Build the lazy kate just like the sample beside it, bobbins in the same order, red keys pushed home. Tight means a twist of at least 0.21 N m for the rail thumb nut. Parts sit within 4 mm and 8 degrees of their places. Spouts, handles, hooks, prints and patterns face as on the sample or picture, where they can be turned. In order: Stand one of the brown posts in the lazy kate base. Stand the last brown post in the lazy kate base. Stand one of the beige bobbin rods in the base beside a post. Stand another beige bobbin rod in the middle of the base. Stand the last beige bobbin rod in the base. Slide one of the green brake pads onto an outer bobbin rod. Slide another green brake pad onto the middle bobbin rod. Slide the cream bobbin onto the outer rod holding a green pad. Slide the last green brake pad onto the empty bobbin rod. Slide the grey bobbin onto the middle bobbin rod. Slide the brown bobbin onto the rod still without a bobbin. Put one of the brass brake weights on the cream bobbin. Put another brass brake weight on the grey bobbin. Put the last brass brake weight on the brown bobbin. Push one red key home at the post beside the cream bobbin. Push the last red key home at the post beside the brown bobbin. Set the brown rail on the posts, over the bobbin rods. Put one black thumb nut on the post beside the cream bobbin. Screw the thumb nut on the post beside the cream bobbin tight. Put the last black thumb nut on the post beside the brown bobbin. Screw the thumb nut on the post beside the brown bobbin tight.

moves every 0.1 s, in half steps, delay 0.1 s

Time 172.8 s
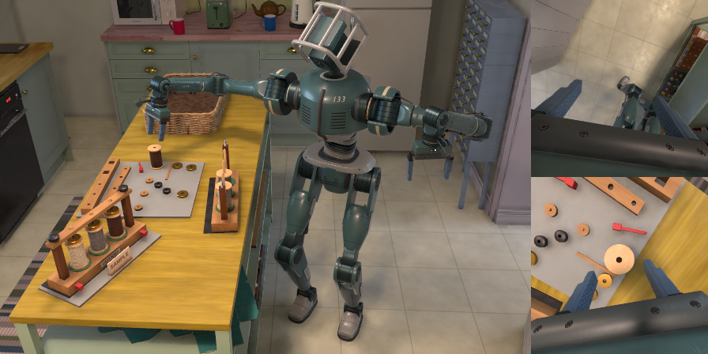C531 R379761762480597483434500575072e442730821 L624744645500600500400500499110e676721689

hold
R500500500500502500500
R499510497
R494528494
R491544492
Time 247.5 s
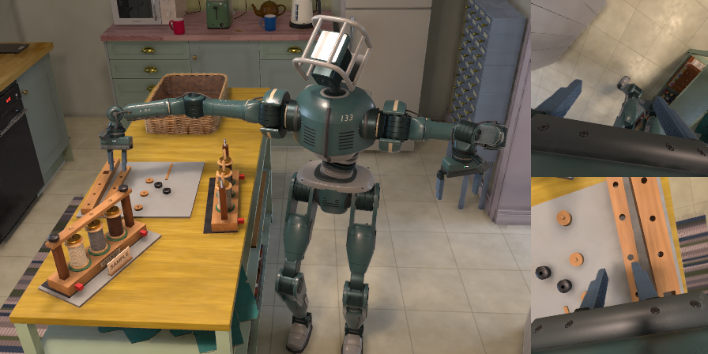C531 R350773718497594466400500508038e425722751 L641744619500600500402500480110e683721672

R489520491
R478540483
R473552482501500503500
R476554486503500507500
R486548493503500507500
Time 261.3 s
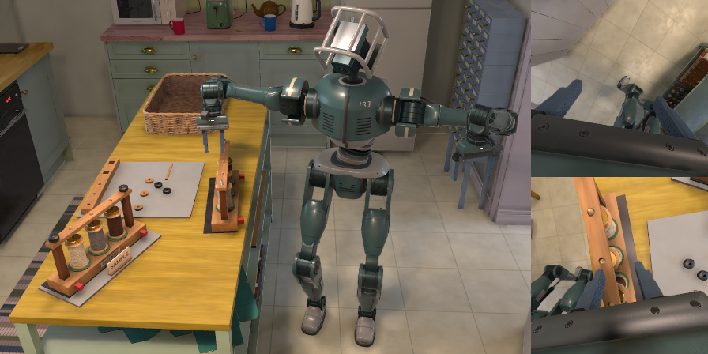C531 R444744697501595469400500496046e446718784 L660744646500600500402500479110e702722699

R405530535512494500500
R408534535513494502500
R410538534513494502500
R410542534512494503500
R413546534512494503500
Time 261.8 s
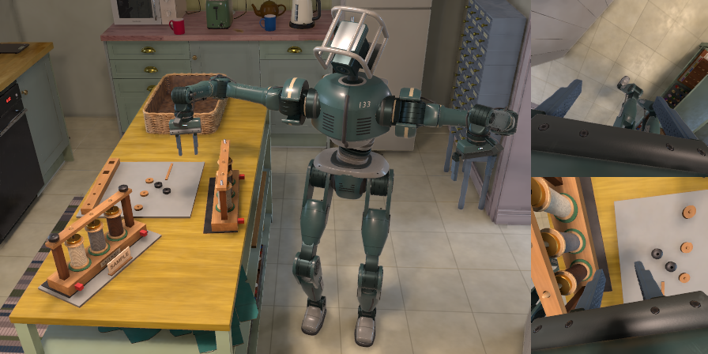C531 R418752707503598481400501491046e446717783 L660744646500600500402500479110e702722699

R414548532514494504500
R415554530514494504500
R421558529512494503500
R430560526512494503500
R444558520511494502500
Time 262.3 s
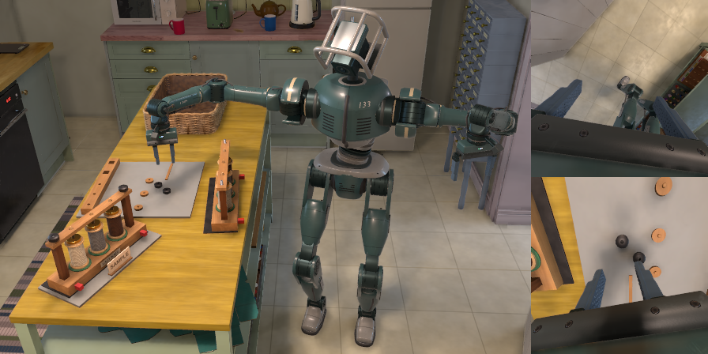C531 R393767717502600495401501484046e442718774 L660744646500600500402500479110e702722699

R462550513508496503500
R478540507505498503500
R491520503
R497506501
hold
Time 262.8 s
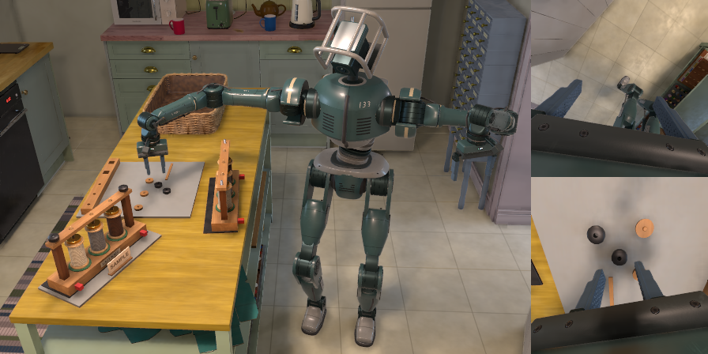C531 R385778720500600500402500482046e441720770 L660744646500600500402500479110e702722699

R501500498
R501504498
R501520498502500501500
R501538498
R501550498499498502500
R500552500
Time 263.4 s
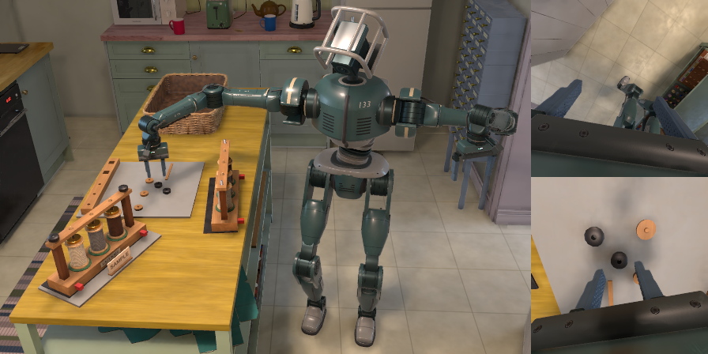C531 R386782719500600501402500482046e441720769 L660744646500600500402500479110e702722699

R500544500500500500500
R500530500
R500514500
R500504500
hold
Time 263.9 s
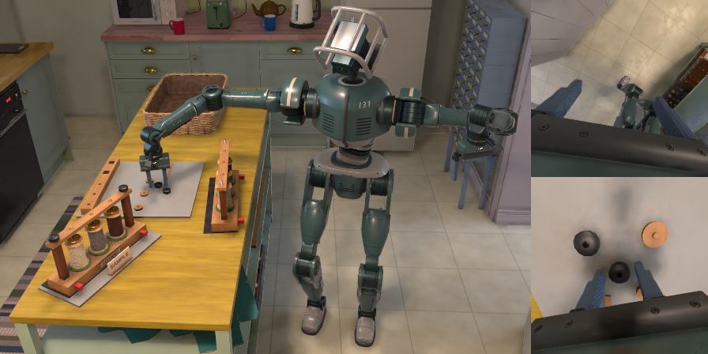C531 R386792719499600501402500481046e441722768 L660744646500600500402500479110e702722699

hold
R500500500500500500471
hold
hold
hold
hold
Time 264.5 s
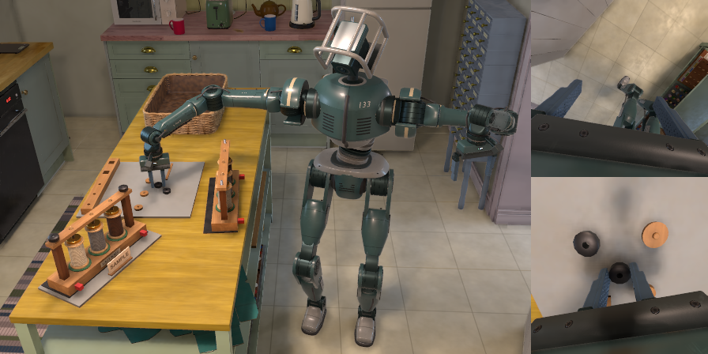C531 R386792719499600500402499481031e441722768 L660744646500600500402500479110e702722699

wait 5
R502500501
hold
hold
R500496500
R501474498500498500500
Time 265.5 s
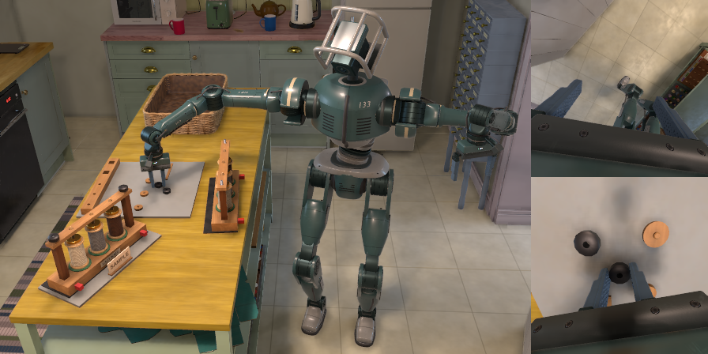C531 R386792720499600501402499481031e441722768 L660744646500600500402500479110e702722699

R503450495500494500500
R512436489500486500500
R520436480500476500500
R525442473500468500500
R527452470501464498500
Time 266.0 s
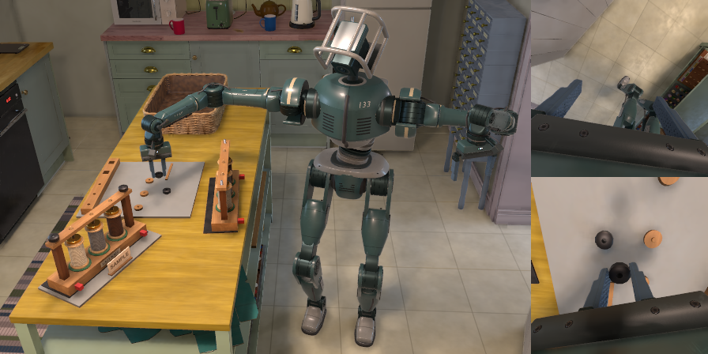C531 R390776715499600500407499464031e442720770 L660744646500600500402500479110e702722699

R531458468501462498500
R533462464500462500500
R535464461500464500500
R538466460500464500500
R538468460500464500500
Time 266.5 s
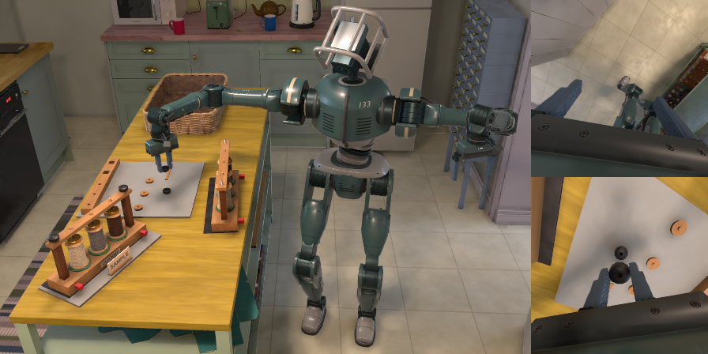C531 R398766706499600500423500436031e441720768 L660744646500600500402500479110e702722699

R538470460500464500500e496496481
R538472460501462498500e495496478
R536474459499462497500e497498476
R540476457498464499500e496498473 Le501498498
R540476457500464500500e497496472 Le501500498
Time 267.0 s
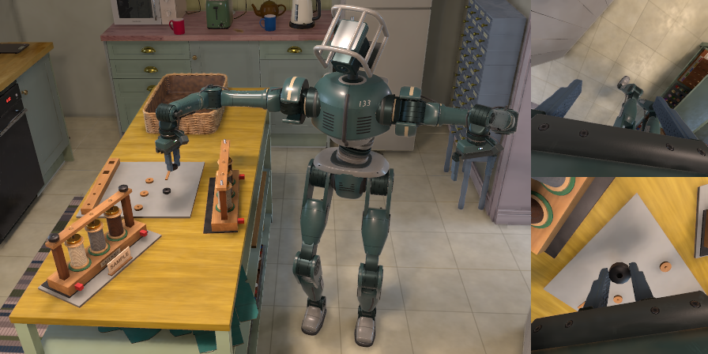C531 R409758695499600500451500413031e440719762 L660744646500600500402500479110e702721699

R540478457500462500500
R540480457500464500500
R540480457500464500500
R540480457500464500500
R541480455500462500500
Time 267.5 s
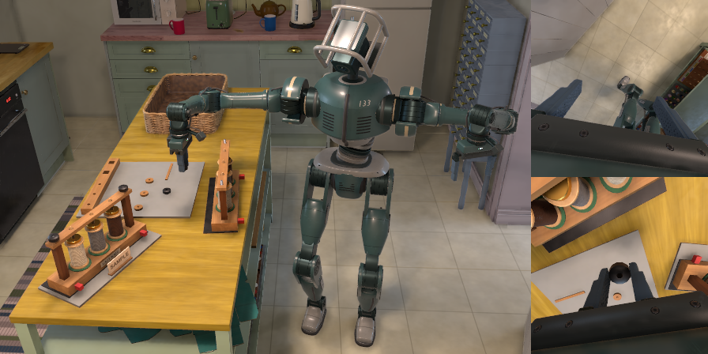C531 R421752682499600500488500401031e439719752 L660744646500600500402500479110e702721699

R541482455500464500500
R540482457500464500500
R541484455498462499500e505490460 Le501500498
R543486457501464498500
R542484458500464500500
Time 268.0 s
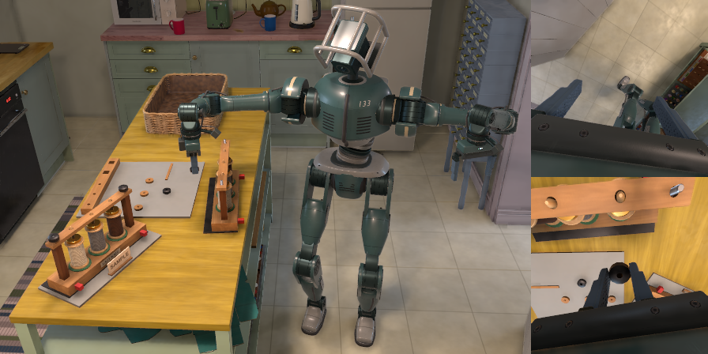C531 R433747670499600500523500403031e440717740 L660744646500600500402500479110e702721699

R541486455500462500500
R541486455500464500500
R541488455500464500500e511482457
R541490455498464499500e512478460
R540492457498466499500e514480461
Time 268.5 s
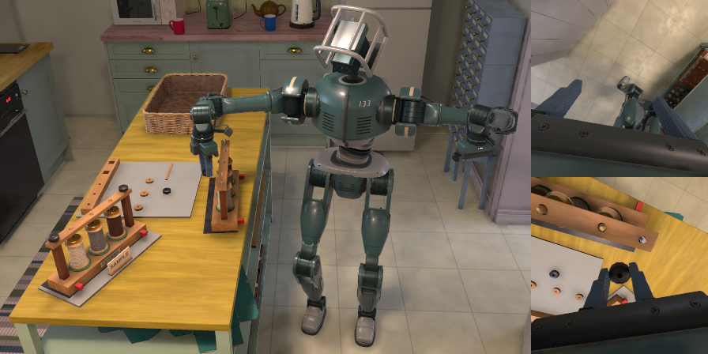C531 R444743658499600500553500415031e442715730 L660744646500600500402500479110e702721699

R537496462500468500500e514478464
R529500471500476500500
R518504480498482499500
R508506491
R502504497500498500500
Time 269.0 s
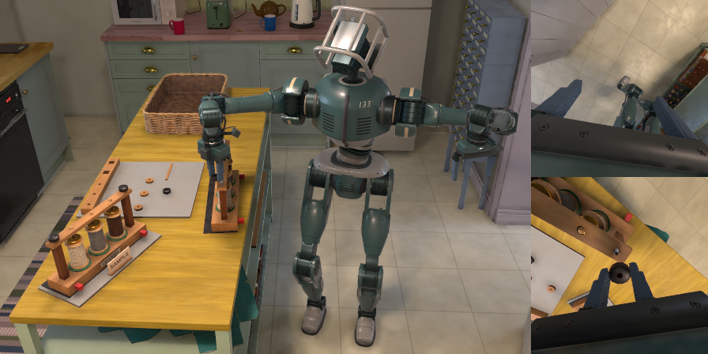C531 R452743650500600499572499431031e446711722 L660744646500600500402500479110e702721699

R500500500
hold
hold
R502500504
R506502506
R507502507
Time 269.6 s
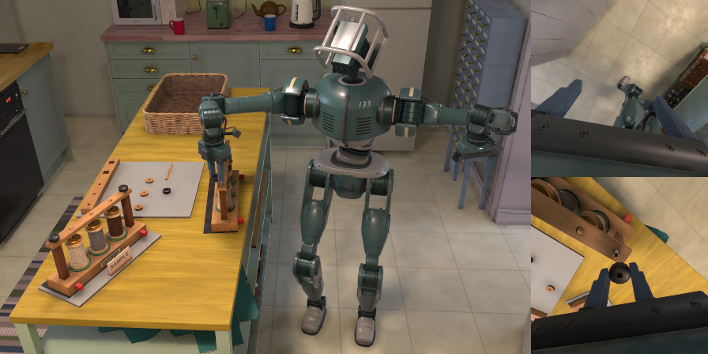C531 R452744651500600499572500431031e445711722 L660744646500600500402500479110e702721699

R506500509
R506500509
R506502509
R506504506
R506504506
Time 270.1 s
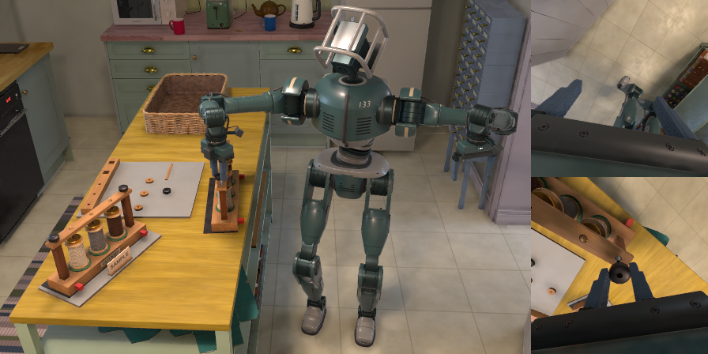C531 R454744653500600499572500431031e445712724 L660744646500600500402500479110e702721699

R507502507
R506504506
R504506505
R502508504
R501510503
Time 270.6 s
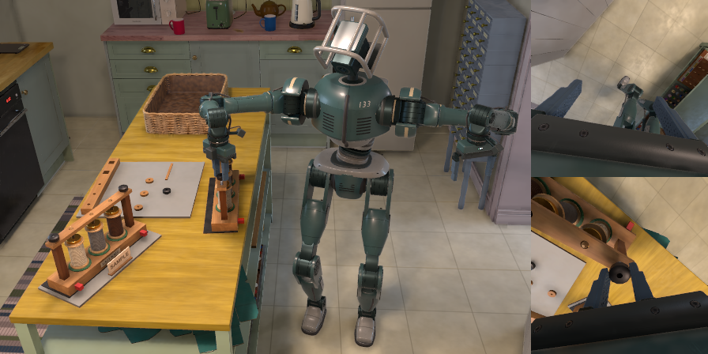C531 R455746654500600499572500431031e444713726 L660744646500600500402500479110e702721699

R500512500
R500512500
R500510500
R500508500
R500508500
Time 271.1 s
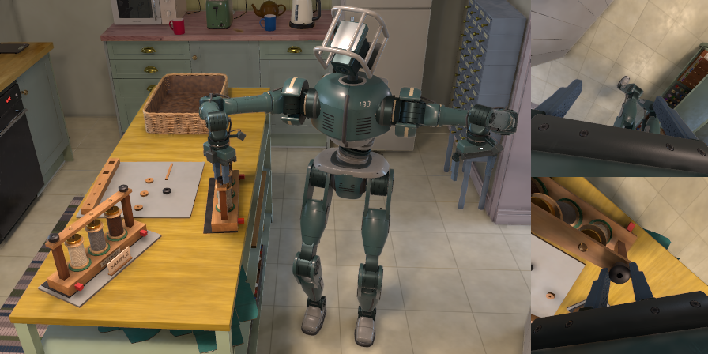C531 R455748654500600499572500431031e444714726 L660744646500600500402500479110e702721699

R500506500
hold
hold
R500504500502544501500
R500504500500588500500
R500504500500602500500
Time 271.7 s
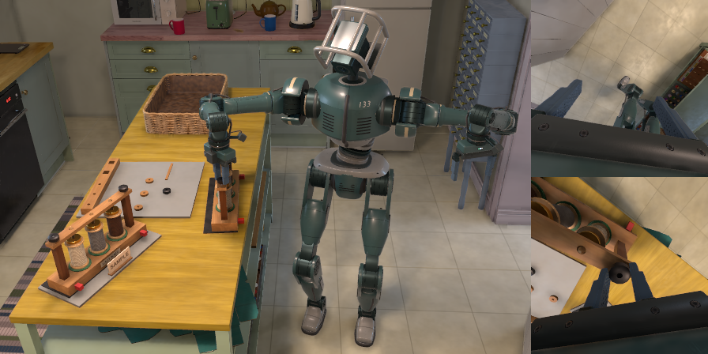C531 R455749654499600499562500422031e444714726 L660744646500600500402500479110e702721699

R498504499501604498500
R498504499501604498500
R499504502501604498500e500492500
R501504503500604500500
R501504503501604498500
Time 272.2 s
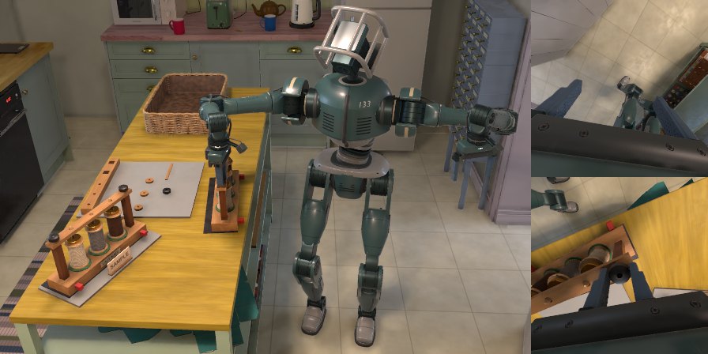C531 R455749654500600499469499405031e444713726 L660744646500600500402500479110e702721699

R500504500501606498500
R500504500501606498500
R500504500501606498500
R500504500501604498500
R502504501501604498500
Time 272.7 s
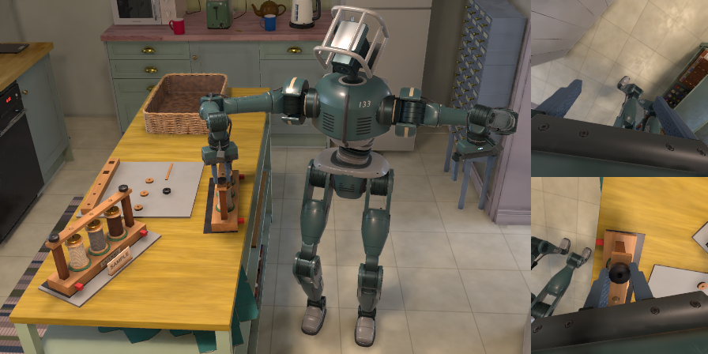C531 R455749654500600499401499484031e444714727 L660744646500600500402500479110e702721699

R502504501501604498500
R500504500499604497500e498496506
R500504500499604497500
R502504501499604497500
R502504501499606497500
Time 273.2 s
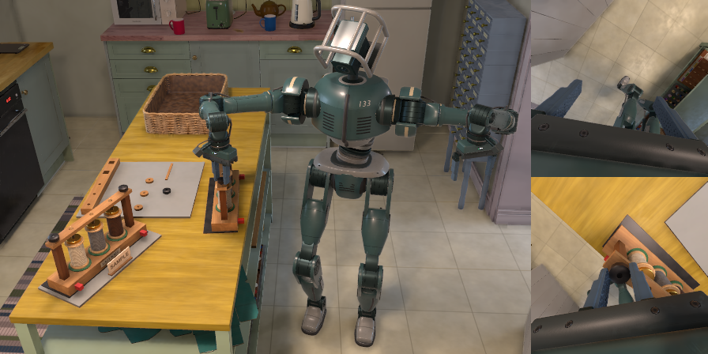C531 R455749654499600498425501566031e443713727 L660744646500600500402500479110e702721699

R500504500499604497500
R500504500499604497500
R501504498501604498500
R501504498501602498500e501496498
R500504500498604499500
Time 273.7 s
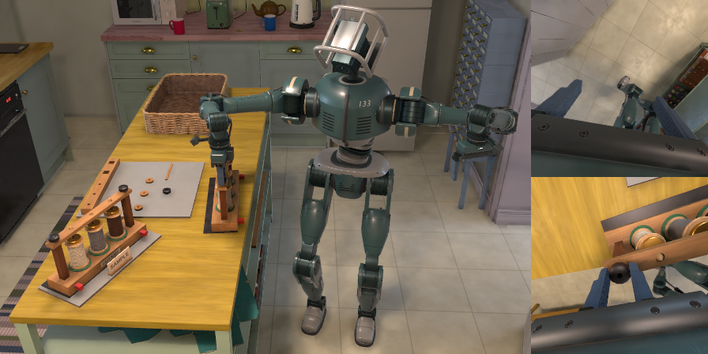C531 R455749654499600499524501597031e444713727 L660744646500600500402500479110e702721699

R500504500498602499510
R500504500498578499507
R500502500500542500500
R500498500500478500500
R500498500500420500500
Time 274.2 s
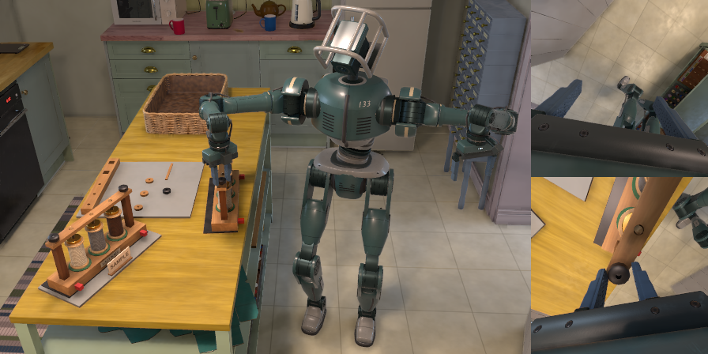C531 R455750654499600499579502561038e443713727 L660744646500600500402500479110e702721699

R500500500500396500500e500496500
R500502500500394500500
R500500500500392500500
R500500500500392500500
R500500500500392500500
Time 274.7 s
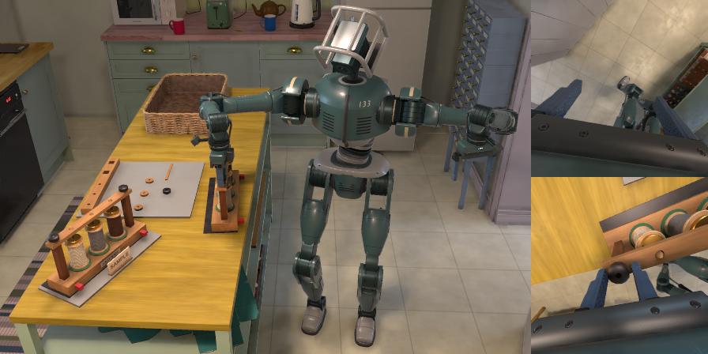C531 R455750654500600499501501600038e443713727 L660744646500600500402500479110e702721699

R500500500499392502500
R500500500499392502500e500496500
R500500500500390500500
R500500500500392500500
R500500500499392502500
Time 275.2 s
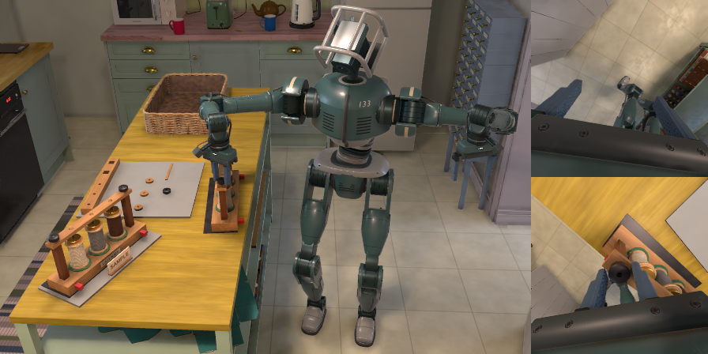C531 R455749654501600499409501542038e443713727 L660744646500600500402500479110e702721699

R500500500499392502500
R500500500502392501500
R500500500502392501500
R500500500500392500500e500496500
R500500500500392500500
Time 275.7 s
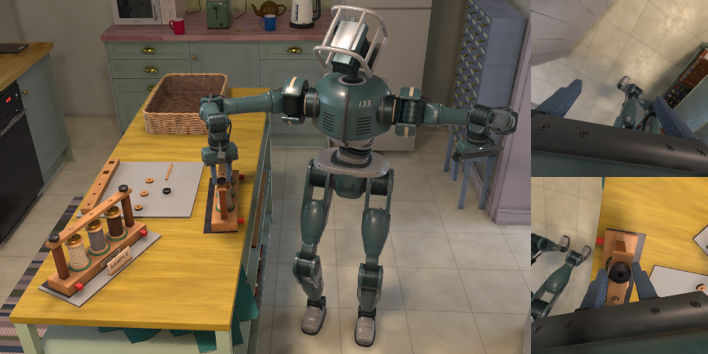C531 R455750654500600500418500443038e444714726 L660744646500600500402500479110e702721699

R500500500500392500500
R500502500500392500500
R500500500500392500500
R500500500500392500500
R500500500500392500500
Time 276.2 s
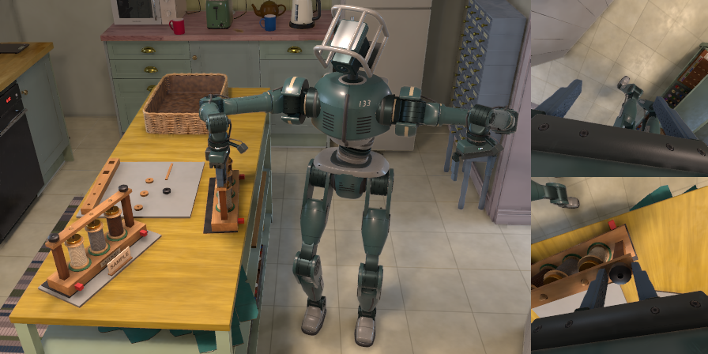C531 R455750655500600500507500400038e444714726 L660744646500600500402500479110e702721699

R500500500499392502500e499494504
R500500500499392502500
R500498500500392500500
R500500500502396501482
R500500500502420501500
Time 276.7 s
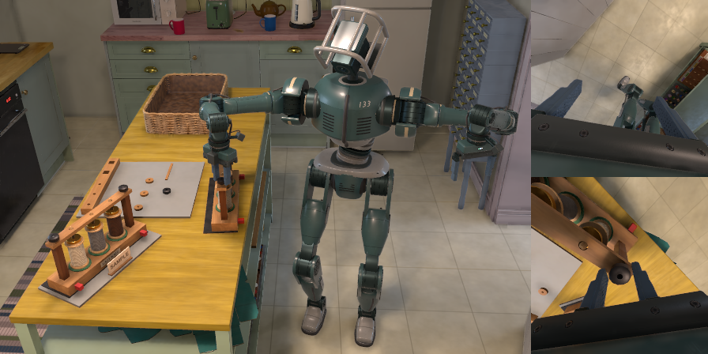C531 R455749655499600499589500455038e444714726 L660744646500600500402500479110e702721699

R500500500500450500500
R500500500500474500500
R500500500500492500500
hold
hold
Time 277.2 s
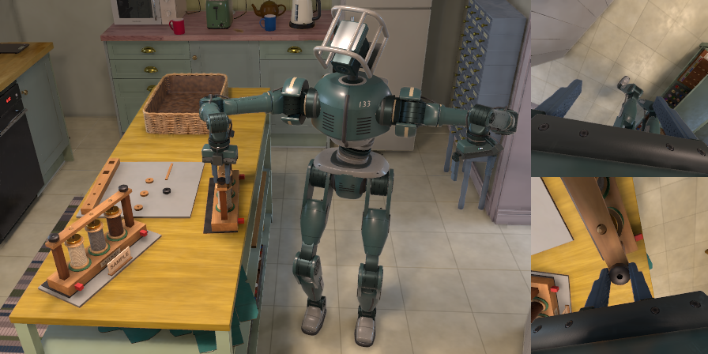C531 R455749654499600499599501487029e444714726 L660744646500600500402500479110e702721699

hold
hold
R500500500500546500500
R500500500500592500500
R500500500500606500500
R500500500500608500500e499494504
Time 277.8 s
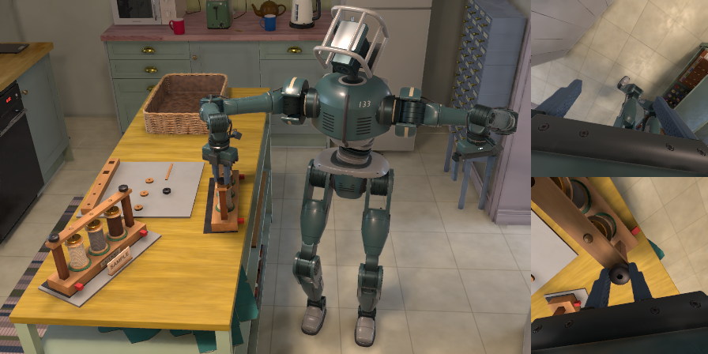C531 R455750654499600500577500437029e444715726 L660744646500600500402500479110e702721699

R500500500499608502500
R499500502499608502500
R497500501500608500500
R497500501500608500500
R499500502499608502500
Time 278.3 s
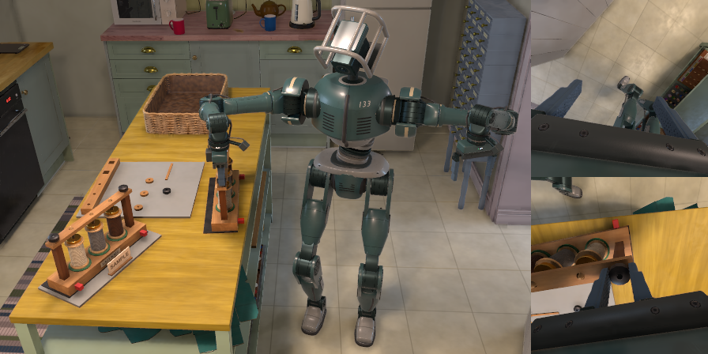C531 R455750654500600499495499400029e444714726 L660744646500600500402500479110e702721699

R499500502501608503500
R499500502502608501500e501494498
R500500500502608501500
R499500502500608500500
R499500502500610500500
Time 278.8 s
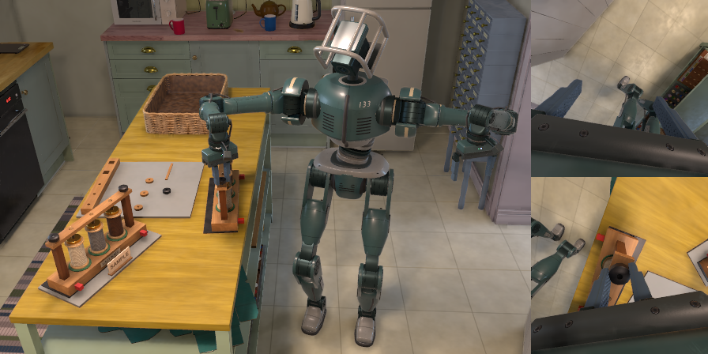C531 R455750654499600499412499453029e444714727 L660744646500600500402500479110e702721699

R499500502502608501500
R500500500502602501500
R500500500500578500500
R500500500500550500500
R500500500500538500500e500494500
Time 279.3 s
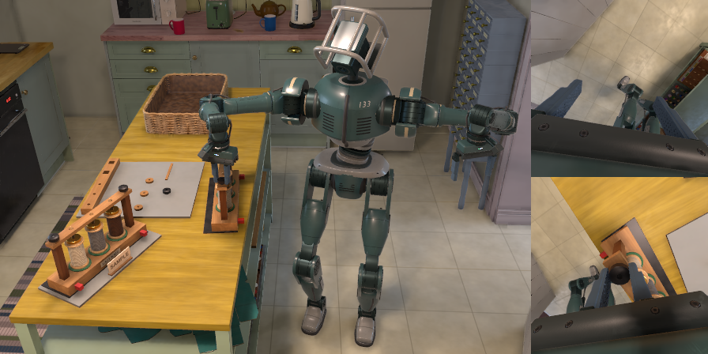C531 R455750654500600499409500541029e444714726 L660744646500600500402500479110e702721699

R500500500502536501500
R502500501500536500500
R499500502500540500500
R499500502500566500500
R500500500500594500500
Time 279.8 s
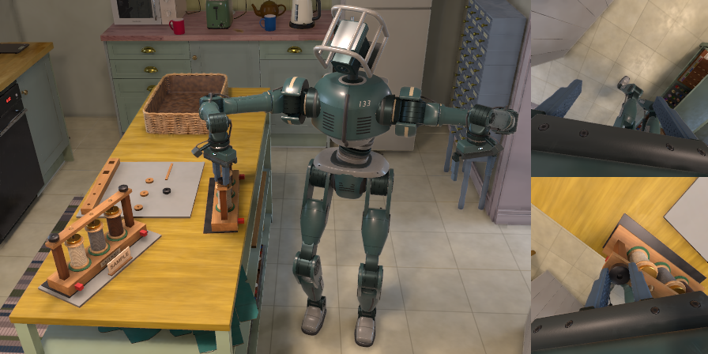C531 R455750654500600499429500570029e443713727 L660744646500600500402500479110e702721699

R500500500500606500500
R500500500500608500500e501492498
R500500500500608500500
R500500500500608500500
R500500500500608500500
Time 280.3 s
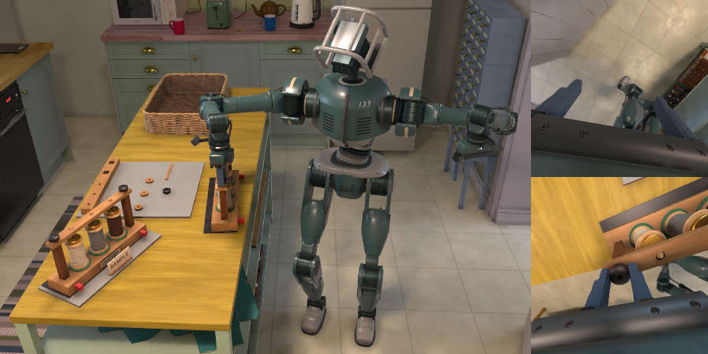C531 R455750654500600499532501595029e443713727 L660744646500600500402500479110e702721699

R500500500500602500510
R500500500500580500509
R500500500502544501500
R500500500502478501500
R500500500500422500500
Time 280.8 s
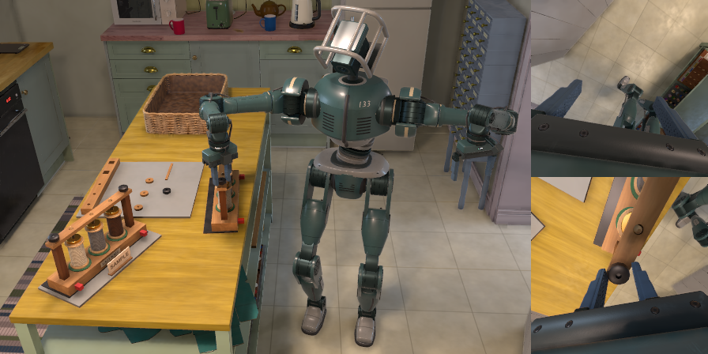C531 R455750654499600499572501569038e444713727 L660744646500600500402500479110e702721699

R500500500500398500500
R500500500500392500500e500496500
R500500500502392501500
R499500502502392501500
R500500500500390500500
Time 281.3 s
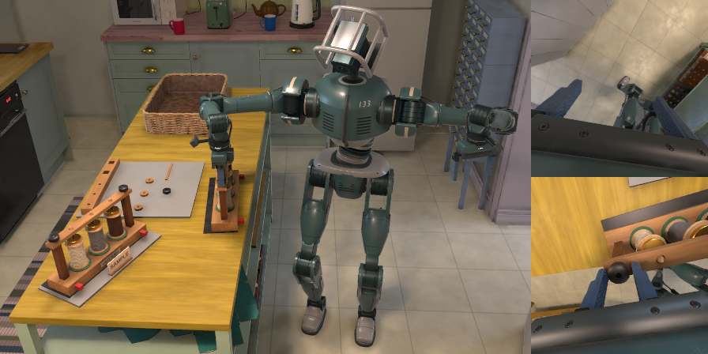C531 R455750654499600500480500598038e444713727 L660744646500600500402500479110e702721699

R500500500500392500500
R500500500500392500500
R500500500500392500500
R500500500502392501500e501492498
R500500500502392501500
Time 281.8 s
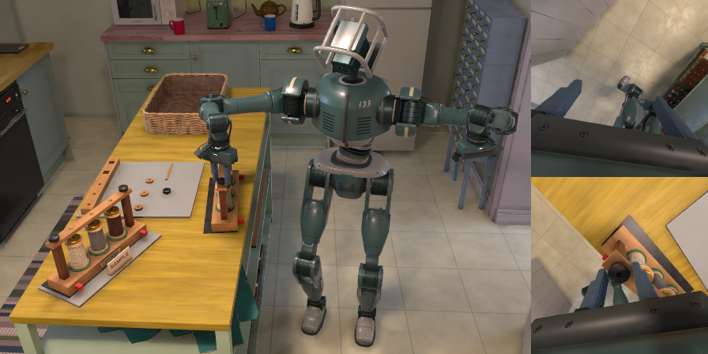C531 R455750654499600499409500542038e443714727 L660744646500600500402500479110e702721699

R500500500500390500500
R500500500500390500500
R500500500500392500500
R500500500502392501500
R500500500502392501500
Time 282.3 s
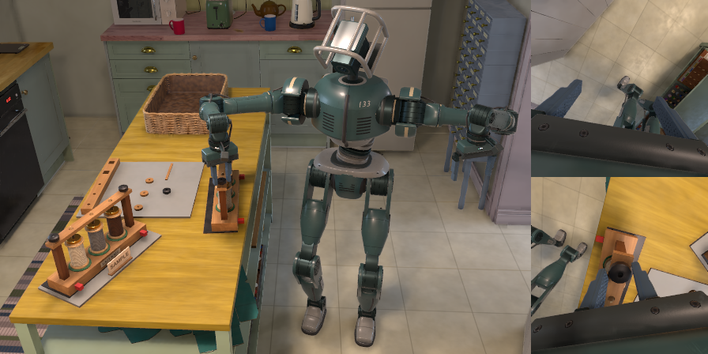C531 R455750654499600499417499444038e444714727 L660744646500600500402500479110e702721699

R500500500501390498500
R500500500501392498500
R500500500500392500500e500496500
R500500500500392500500
R500500500500392500500
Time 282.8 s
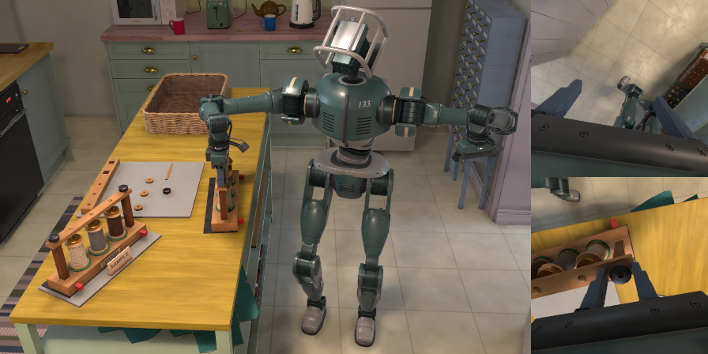C531 R455750654499600499507499400038e444714726 L660744646500600500402500479110e702721699

R500500500502392501500
R500500500502392501500
R500500500500392500500
R500500500500398500482e500496500
R500500500500422500500
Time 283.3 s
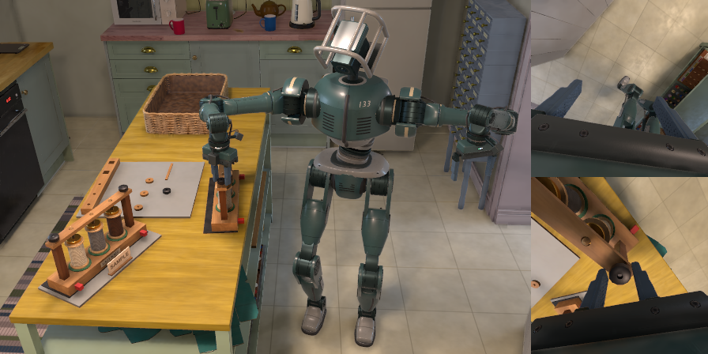C531 R455750654499600499593501463032e444714726 L660744646500600500402500479110e702721699

R500500500500448500500
R500500500500474500500
hold
hold
R500500500500546500500
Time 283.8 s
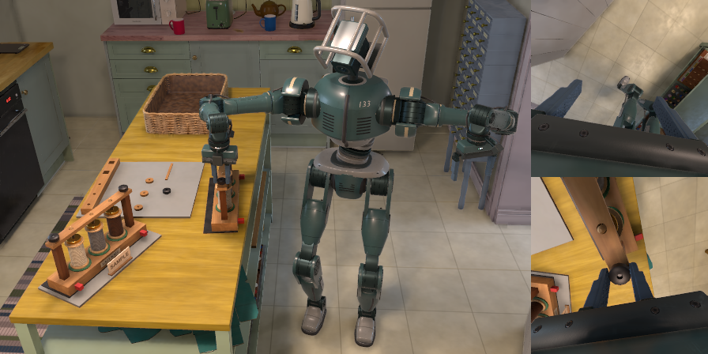C531 R455750654499600499599501487031e443714727 L660744646500600500402500479110e702721699

R500500500500592500500
R500500500500608500500
R500500500500608500500
R500500500498608499500e500492500
R500500500500610500500
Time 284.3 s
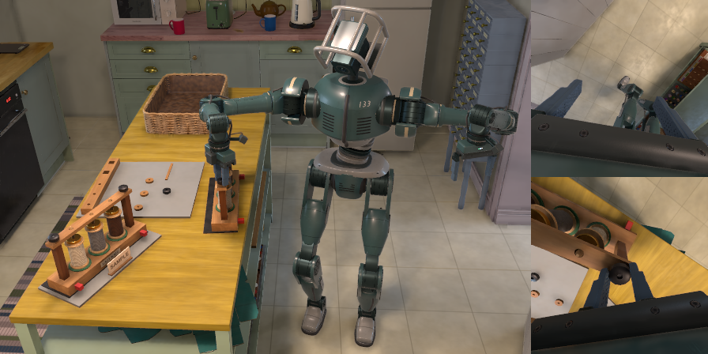C531 R455750654499600500555500416031e444715726 L660744646500600500402500479110e702721699

R500500500500610500500
R499500502499608502500
R499500502499608502500
R499500502500608500500
R499500502500608500500
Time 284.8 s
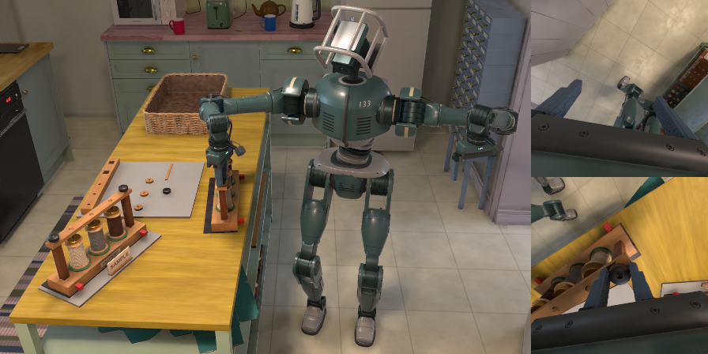C531 R455750654500600499447499415031e444714726 L660744646500600500402500479110e702721699

R500500500500610500500
R500500500500608500500e501492498
R500500500502608501500
R499500502502610501500
R499500502500608500500
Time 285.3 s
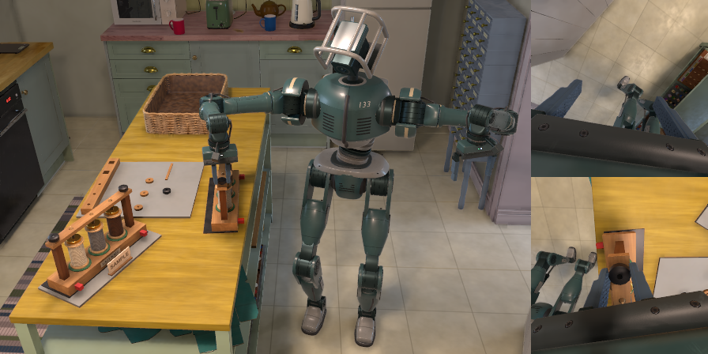C531 R455750654500600500400500493031e444713726 L660744646500600500402500479110e702721699

R499500502500608500500
R500500500500608500500
R500500500502608501500
R500500500502610501500
R499500502502608501500e499492504
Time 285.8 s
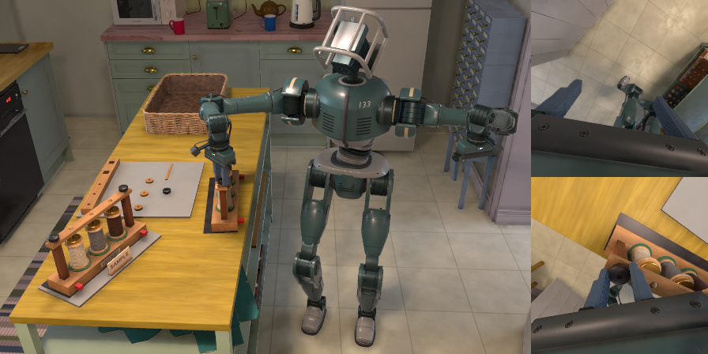C531 R455750654500600499443501582030e444714727 L660744646500600500402500479110e702721699

R499500502500608500500
R499500502502608501500
R500500500502608501500
R500500500502608501500
R502500501500604500510
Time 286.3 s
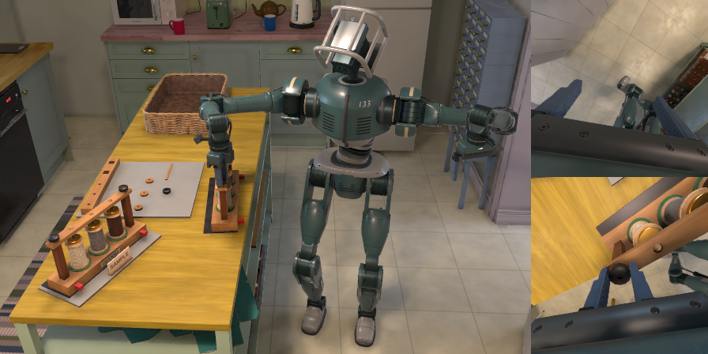C531 R455750654499600499551501586030e443713727 L660744646500600500402500479110e702721699

R501500503500580500507
R500500500500544500500
R500500500500480500500
R500500500503422499500
R500500500503396499500e501496498
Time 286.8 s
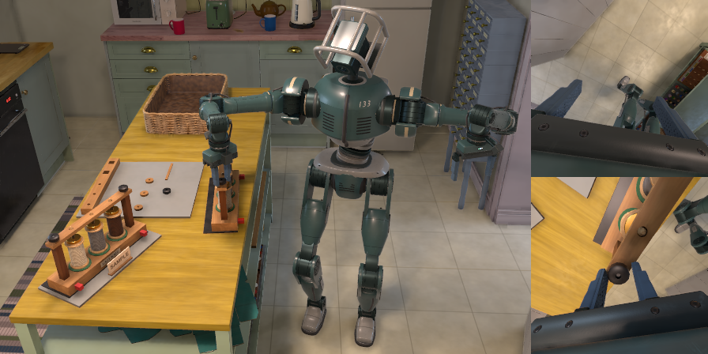C531 R455750655499600499567501575037e443713727 L660744646500600500402500479110e702721699

R500500500500392500500
R500500500500390500500
R500500500500390500500
R500500500500392500500
R500500500500392500500
